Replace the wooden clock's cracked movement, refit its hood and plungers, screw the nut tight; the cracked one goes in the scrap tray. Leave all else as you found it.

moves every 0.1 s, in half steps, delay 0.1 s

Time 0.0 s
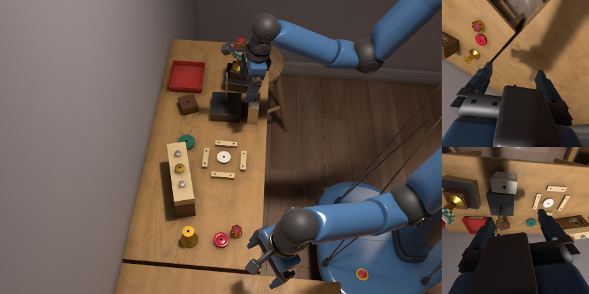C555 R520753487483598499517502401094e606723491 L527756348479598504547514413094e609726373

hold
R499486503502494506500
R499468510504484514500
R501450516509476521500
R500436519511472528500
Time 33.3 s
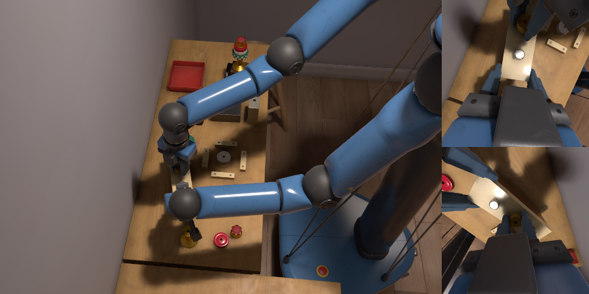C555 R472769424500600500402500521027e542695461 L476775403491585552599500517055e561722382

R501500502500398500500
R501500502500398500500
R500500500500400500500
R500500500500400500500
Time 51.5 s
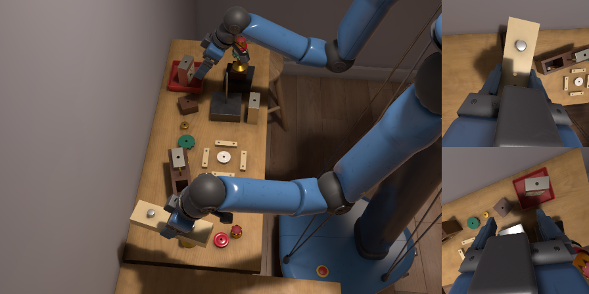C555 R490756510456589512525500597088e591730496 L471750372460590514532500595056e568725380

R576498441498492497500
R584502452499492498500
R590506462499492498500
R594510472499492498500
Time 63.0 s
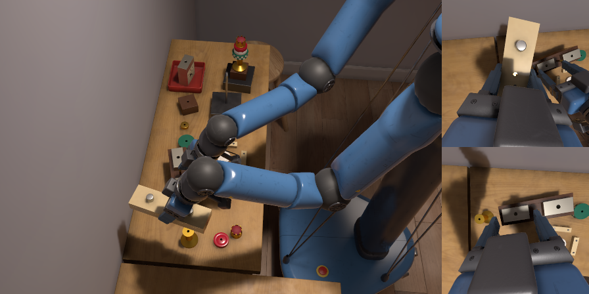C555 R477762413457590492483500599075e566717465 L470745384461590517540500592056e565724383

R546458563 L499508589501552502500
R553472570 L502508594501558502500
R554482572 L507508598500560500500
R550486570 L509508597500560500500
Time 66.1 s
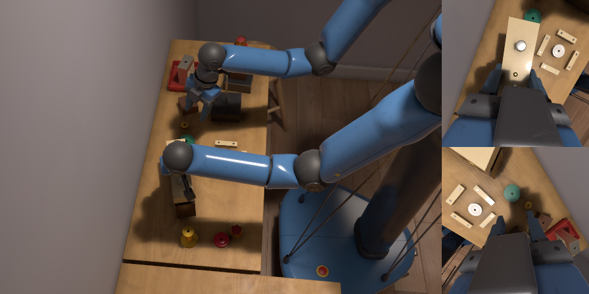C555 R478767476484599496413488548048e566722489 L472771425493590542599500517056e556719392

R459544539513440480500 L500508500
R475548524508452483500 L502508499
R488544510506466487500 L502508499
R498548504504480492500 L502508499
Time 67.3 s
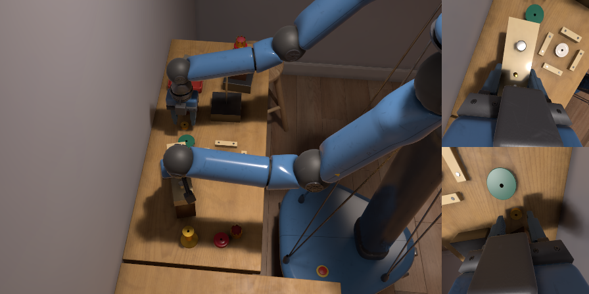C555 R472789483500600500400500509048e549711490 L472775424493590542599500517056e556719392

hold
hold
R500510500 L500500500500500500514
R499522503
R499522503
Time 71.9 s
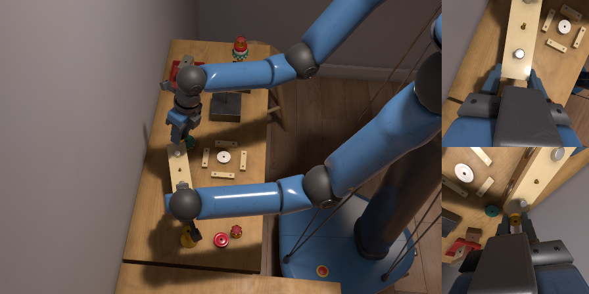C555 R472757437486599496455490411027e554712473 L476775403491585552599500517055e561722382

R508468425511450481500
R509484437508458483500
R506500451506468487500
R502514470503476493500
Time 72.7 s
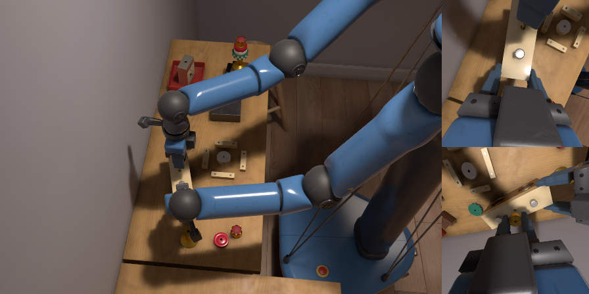C555 R473759423500600500489500401027e544698461 L476775403491585552599500517055e560722382

R500502500
hold
hold
hold
R497512502
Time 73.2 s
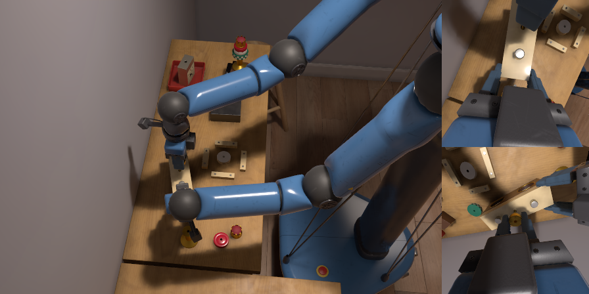C555 R473759423500600500489500401027e544698461 L476775403491585552599500517055e560722382

R493522504
R493526504
R492524503
R496518501
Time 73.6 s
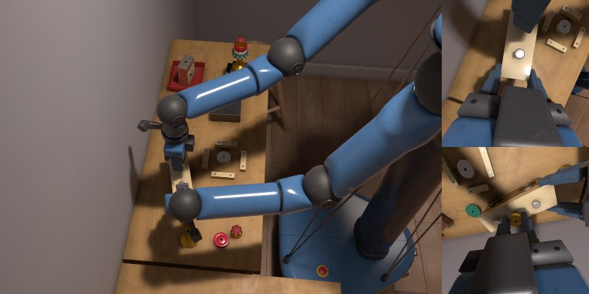C555 R472764424500600500489500401027e542696461 L476775403491585552599500517055e561722382

R500514500
R500510500
R500506500
R502502499
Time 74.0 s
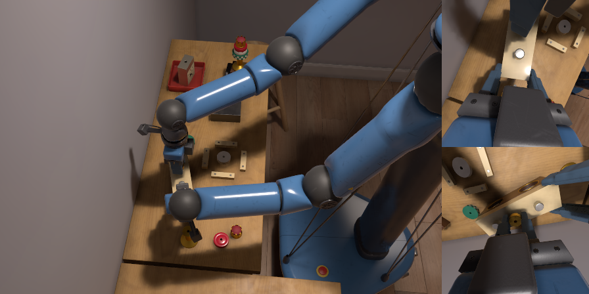C555 R472767424500600500489500401027e541695461 L476775403491585552599500517055e560722382

R504502499
hold
R503500501
hold
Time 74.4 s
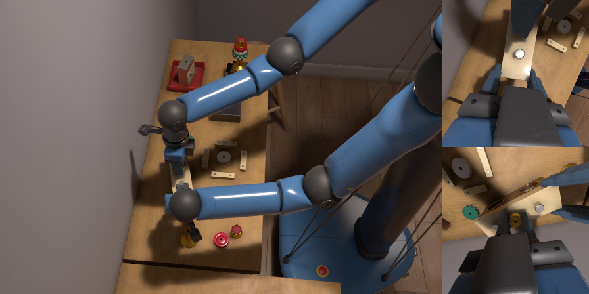C555 R472767424500600500489500401027e542696461 L476775403491585552599500517055e561722382

R503502501
R503504501
R500506500
R498508501
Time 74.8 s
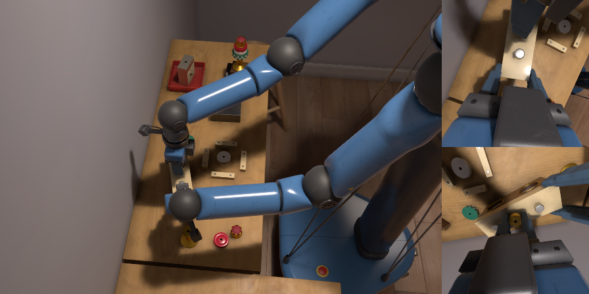C555 R472768424500600500489500401027e542695461 L476775403491585552599500517055e560722382

R498506501
hold
R500502500
hold
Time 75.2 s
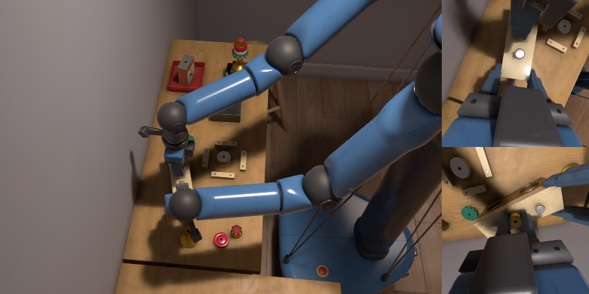C555 R472769424500600500489500401027e541695461 L476775403491585552598500517055e560722382

hold
R500502500500542500500
R500502500500586500500
R500502500500602500500
R500502500500604500500
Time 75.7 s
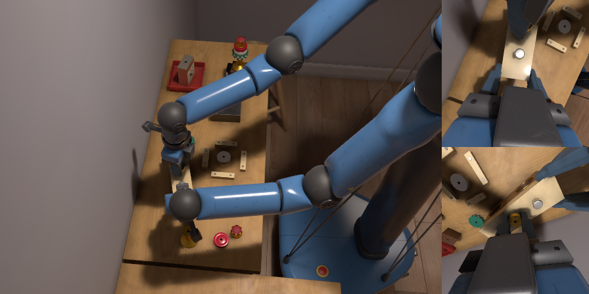C555 R472769424500600500450500413027e541695461 L476775403491585552598500517055e560722382

R500502500500604500500
R500502500500602500500
R500502500500602500500
R500502500500602500500
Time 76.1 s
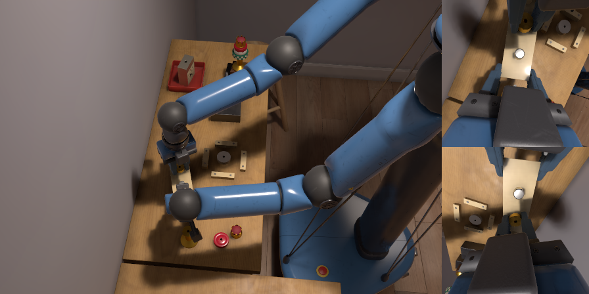C555 R472769424500600500404500474027e541695461 L476775403491585552598500517055e560722382

R499502498500602500500
R497502499500604500500
R497502499500604500500
R497502499500604500500
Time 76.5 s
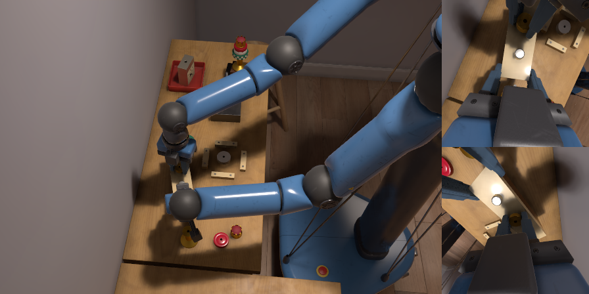C555 R472769424500600500413500549027e541694461 L476775403491585552598500517055e560722382

R497502499500602500500
R498502501501602502500
R498502501499604503500
R498502501498604501500
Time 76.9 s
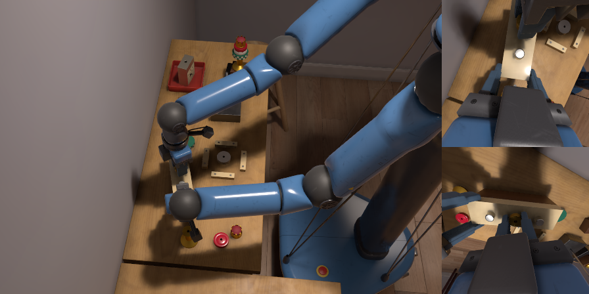C555 R472769424500600500472500596027e542695461 L476775403491585552599500517055e560722382

R497502499500604500500
R496502501500604500500
R498502501498602501500
R498502501498602501500
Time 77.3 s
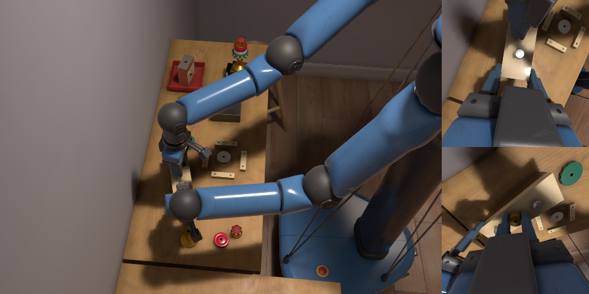C555 R472769424500600500548500588027e541695461 L476775403491585552598500517055e560722382

R497502502500604500500
R497502502500604500500
R498502501500602500500
R498502501501602502500
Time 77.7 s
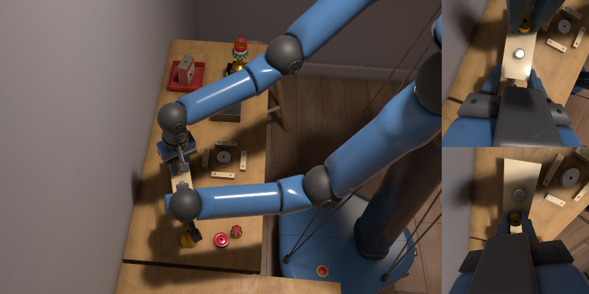C555 R472769424500600500596500528027e541694460 L476775403491585552599500517055e560722382

R499502503501604502500
R499502503498596501500
R499502503500558500500
R499502503500520500500
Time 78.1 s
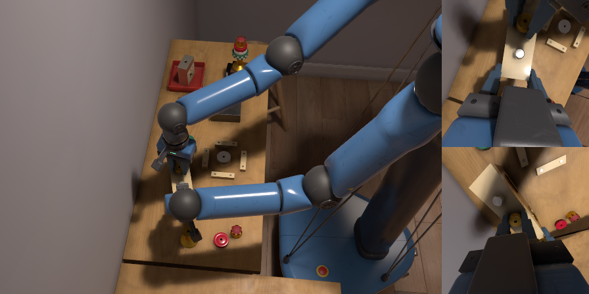C555 R472769424500600500591500459027e541694461 L476775403491585552599500517055e560722382

hold
hold
R499502503500500500511
hold
hold
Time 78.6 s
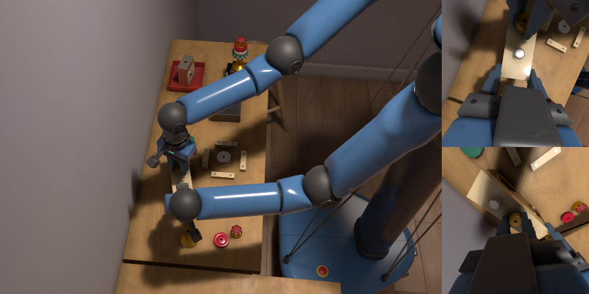C555 R472769424500600500589500455027e541695461 L476775403491585552599500517055e560722382

hold
hold
hold
R500500500501476502500
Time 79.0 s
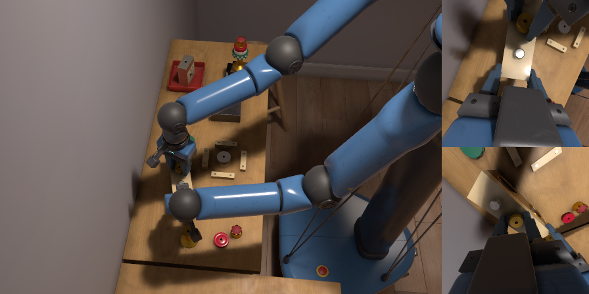C555 R472770424500600500590500457038e541695461 L476775403491585552599500517055e560722382

R500500500501436502500
R502498499500408500500
R500498500500400500500
R500500500500398500500
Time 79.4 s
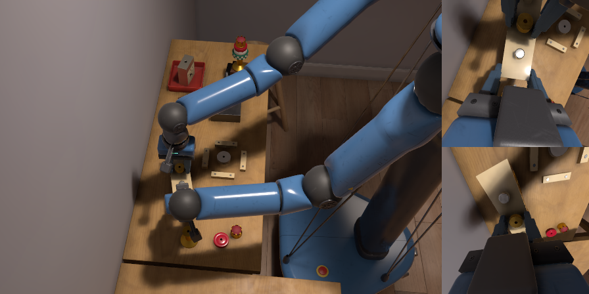C555 R472770424500600500597500524038e542695461 L476775403491585552599500517055e560722382

R500500500502398499500
R500498500500398500500
R502498499500398500500
R502500499500400500500
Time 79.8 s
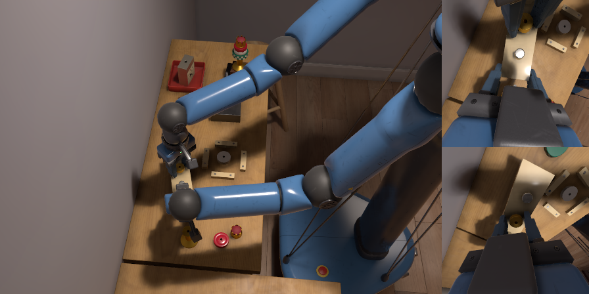C555 R472769424500600500560500580038e541695461 L476775403491585552599500517055e560722382

R500500500500398500500
R500500500500398500500
R500500500500398500500
R500498500500398500500
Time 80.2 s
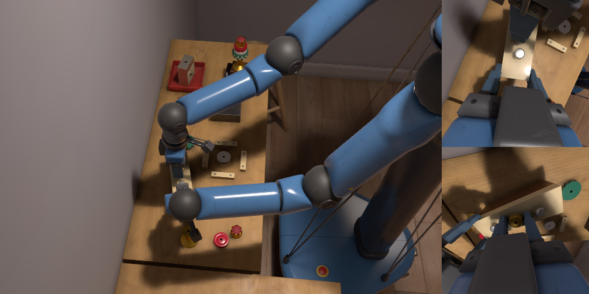C555 R472770424500600500486500599038e541695461 L476775403491585552599500517055e560722382

R500498500500400500500
R500500500501398502500
R500500500501398502500
R502500499502398499500
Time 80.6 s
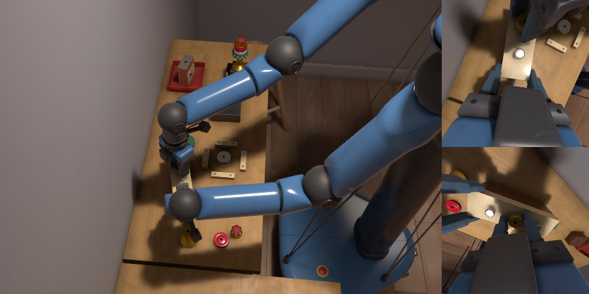C555 R472770424500600500415500552038e541695461 L476775403491585552599500517055e560722382

R502500499502398499500
R500500500500400500500
R501498502500400500500
R501498502500398500500
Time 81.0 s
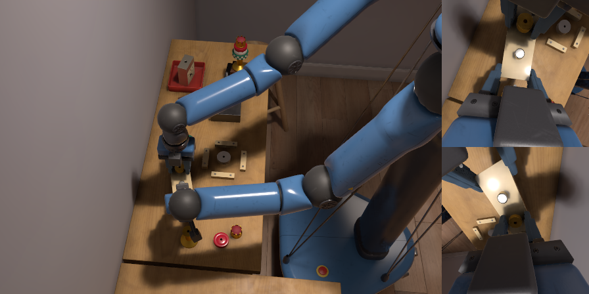C555 R472769424500600500401500488038e541694461 L476775403491585552599500517055e560722382

R500500500500398500500
R500500500500398500500
R500498500500398500500
R500500500500398500500
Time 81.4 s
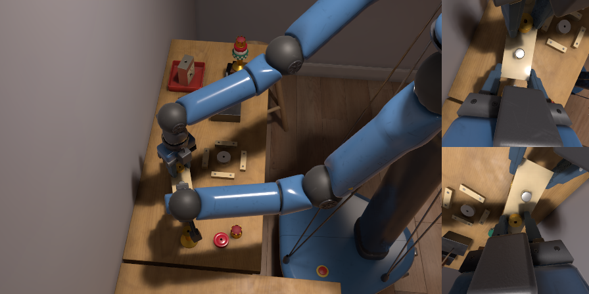C555 R472769424500600500447500416038e541694461 L476775403491585552599500517055e560722382

R500500500500398500500
R500500500500422500500
R500498500500464500500
hold
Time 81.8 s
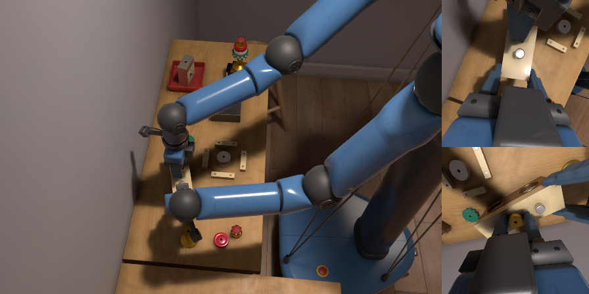C555 R472769424500600500489500401038e541694460 L476775403491585552599500517055e560722382

hold
R502500499500500500500
R502500499500500500462
hold
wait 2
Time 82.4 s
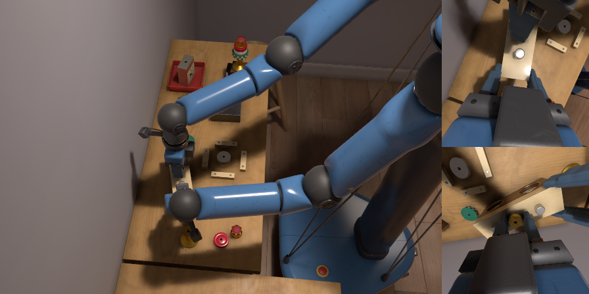C555 R472770424500600500489500401027e541694460 L476775403491585552599500517055e560722382

hold
hold
R500500500500522500500
R500500500500564500500
R500500500500594500500
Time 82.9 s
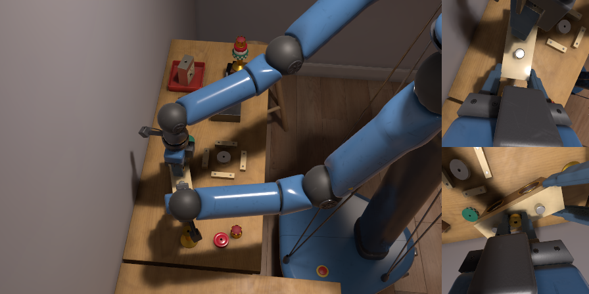C555 R472770424500600500476500403027e541694460 L476775403491585552599500517055e560722382

R500500500500600500500
R500500500500602500500
R500500500500602500500
R500500500500602500500
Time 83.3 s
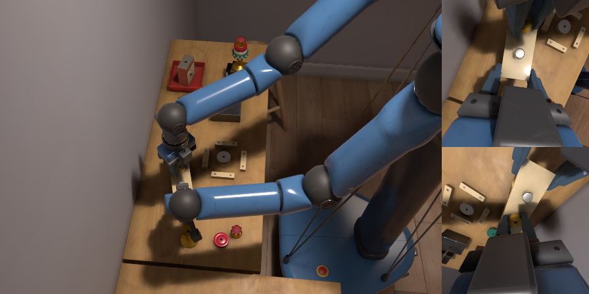C555 R472770424500600500415500448027e541694460 L476775403491585552599500517055e560722382

R500500500501602502500
R500500500501600502500
R500500500500602500500
R500500500500602500500
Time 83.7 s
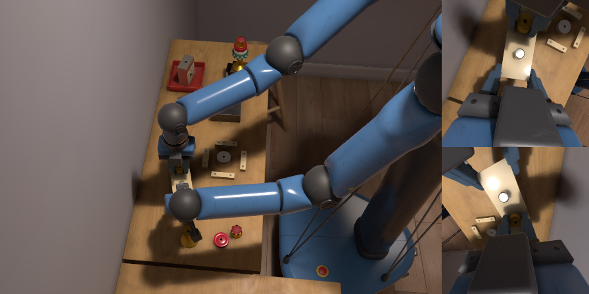C555 R472770424500600500402500522027e541694460 L476775403491585552599500517055e560722382

R500500500500602500500
R500500500500602500500
R500500500500602500500
R500500500501602502500
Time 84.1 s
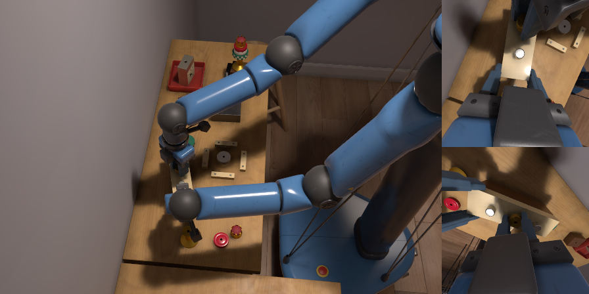C555 R472770424500600500455500589027e541694460 L476775403491585552599500517055e560722382

R500500500501602502500
R500500500500602500500
R500500500500602500500
R500500500500602500500
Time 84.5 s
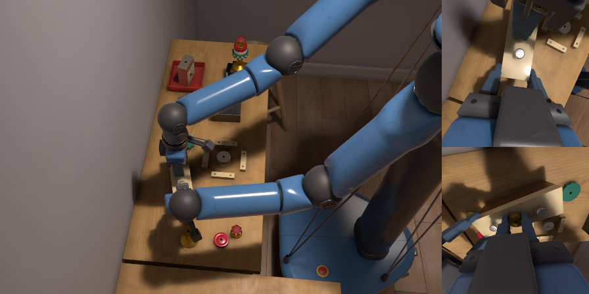C555 R472770424500600500522500598027e541694461 L476775403491585552599500517055e560722382

R500500500500600500500
R500500500500600500500
R500500500500602500500
R500500500500602500500
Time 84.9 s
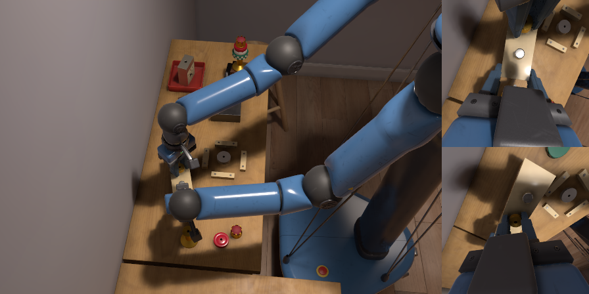C555 R472770424500600500584500555027e541694461 L476775403491585552599500517055e560722382

R500500500500602500500
R500500500500602500500
R500500500500602500500
R500500500500578500500
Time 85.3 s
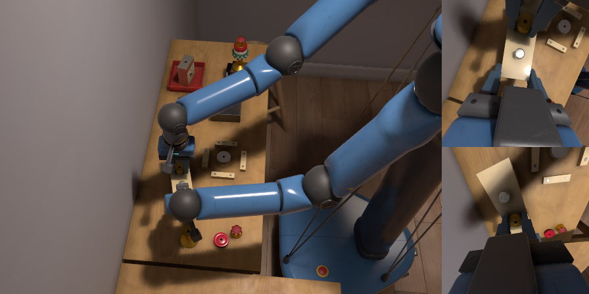C555 R472770424500600500598500480027e541694461 L476775403491585552599500517055e560722382

R500500500500538500500
hold
hold
R500500500500500500511
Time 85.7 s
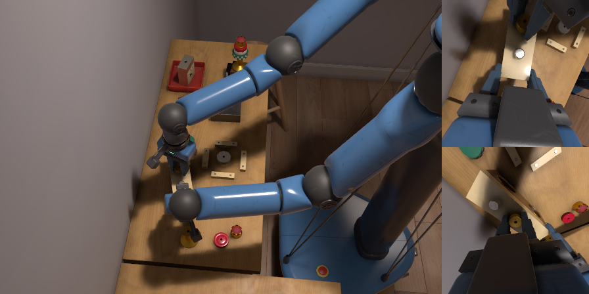C555 R472770424500600500589500455027e541694461 L476775403491585552599500517055e560722382

hold
hold
hold
hold
hold
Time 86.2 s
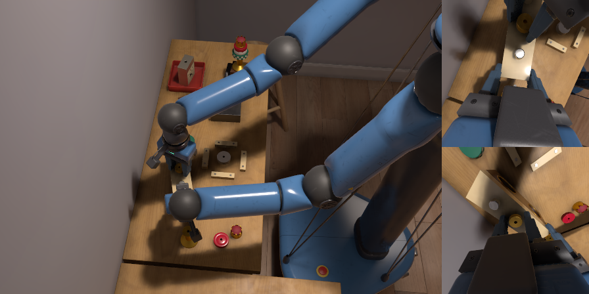C555 R472770424500600500589500455038e541694460 L476775403491585552599500517055e560722382

R500498500500492500500
R500498500500456500500
R500500500500418500500
R500500500500402500500
